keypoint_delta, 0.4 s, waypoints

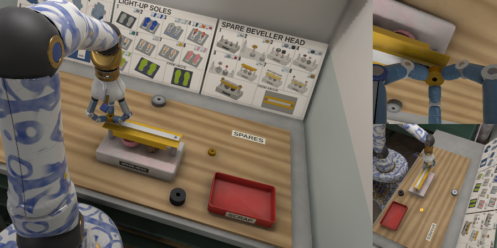R -146 586 629, 0 100 0, -91 0 42, 20, tips 0 -18 131, 15 9 132, -15 9 131. Base. Camera 721, 9 67 73, 99 -13 0

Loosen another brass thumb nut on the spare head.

R500499500485500530515500471t500506496i489493492m511495493 B500500500
